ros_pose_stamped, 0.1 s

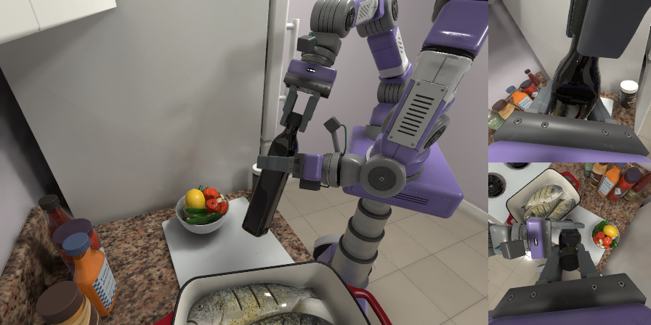R 298 385 357, 13 48 -87, 99 -3 13, 31. L 332 427 271, 97 -12 -22, -22 -84 -49, 56. Camera 210 878 567, 32 -78 -54, -92 -39 2
right_pose: {position: {x: 0.2978, y: 0.3854, z: 0.3573}, orientation: {x: -0.684, y: -0.683, z: -0.223, w: 0.128}}
right_gripper: {position: 0.0314}
left_pose: {position: {x: 0.3319, y: 0.4273, z: 0.2713}, orientation: {x: -0.740, y: 0.253, z: -0.610, w: 0.126}}
left_gripper: {position: 0.0564}

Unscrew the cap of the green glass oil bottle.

right_pose: {position: {x: 0.2977, y: 0.3849, z: 0.3578}, orientation: {x: -0.684, y: -0.683, z: -0.223, w: 0.128}}
right_gripper: {position: 0.0000}
left_pose: {position: {x: 0.3314, y: 0.4273, z: 0.2723}, orientation: {x: -0.739, y: 0.255, z: -0.610, w: 0.128}}
left_gripper: {position: 0.0468}
